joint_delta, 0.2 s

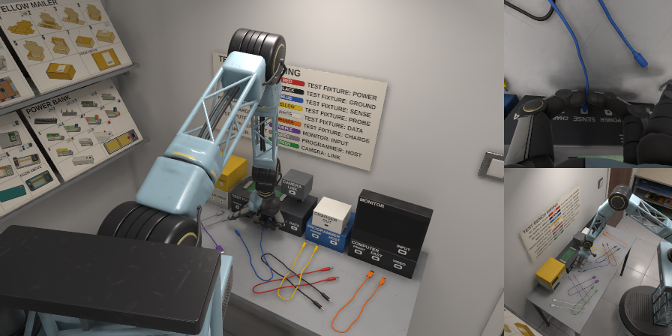R joints 15 60 5 102 -12 8 -75, 737 -129 33, 19 0 -98, 28 96 5, 0, tips 0 -14 158, 30 129 153, 0 8 160, -30 109 169. Torso joints 677. Base. Camera -403 -237 975, 85 12 -52, 15 -99 2

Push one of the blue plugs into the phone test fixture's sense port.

R501501501496499502499500t500502499i500500500m500496498r500506496 B500500500
